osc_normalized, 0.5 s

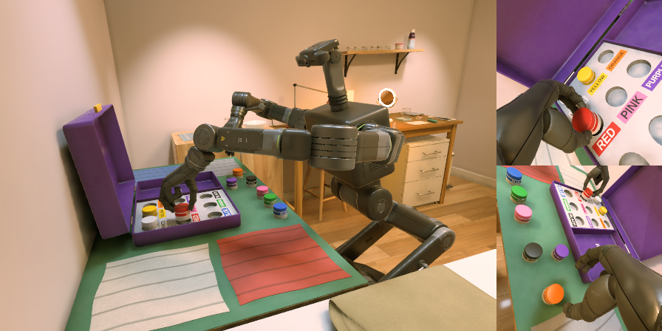R 411 -243 124, 0 0 -100, 71 70 0, 61, tips 15 9 124, 24 85 125, 6 85 125, -10 40 67, -22 39 60. L 675 124 83, 0 0 -100, -94 34 0, 34, tips 14 -21 124, 24 -70 125, 6 -69 125, -10 -43 56, -22 -42 51. Base. Camera 711 907 440, -28 -91 -31, -95 31 -4

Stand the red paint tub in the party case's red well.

[0.000, 0.000, 0.000, 0.000, 0.000, 0.000, -0.28, 0.000, 0.000, 0.000, 0.000, 0.000, 0.000, 0.000, 0.000, 0.000, 0.000, 0.000, 0.000, 0.000, 0.000, 0.000, 0.002, 0.007, -0.042, 0.000, 0.000, 0.000, 0.59, 0.000, 0.000, 0.000, 0.000, 0.000, 0.000, 0.000, 0.000, 0.000, 0.000, 0.000, 0.000, 0.000, 0.000, 0.000, 0.000, 0.000, 0.000]
